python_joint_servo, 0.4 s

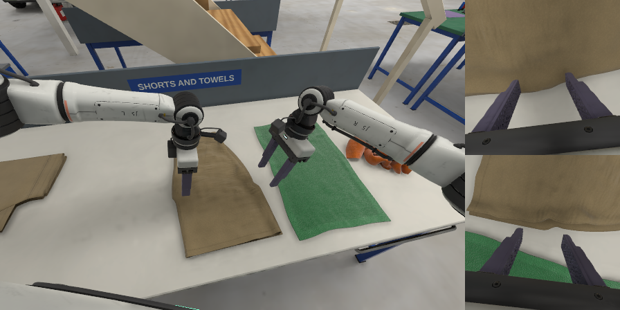R joints 72 21 -78 71 -91 83 -73, 510 -47 883, -14 27 -95, 86 51 2, 67. L joints 90 34 -108 96 -93 84 -6, 451 209 872, -7 19 -98, -93 -38 0, 78. Torso joints 402. Base. Head 9 49. Camera 147 12 1368, 65 10 -75, 15 -99 0
right.servo_j([1.256, 0.360, -1.364, 1.243, -1.588, 1.444, -1.269])
right.gripper.move(0.067)
left.servo_j([1.568, 0.601, -1.885, 1.667, -1.630, 1.459, -0.109])
left.gripper.move(0.078)
torso.move(0.402)
base.move(0.000, 0.000, 0.000)
head.move(0.152, 0.851)

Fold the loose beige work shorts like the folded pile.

right.servo_j([1.201, 0.230, -1.339, 1.093, -1.564, 1.352, -1.202])
left.servo_j([1.555, 0.643, -1.914, 1.694, -1.666, 1.456, -0.131])
left.gripper.move(0.066)
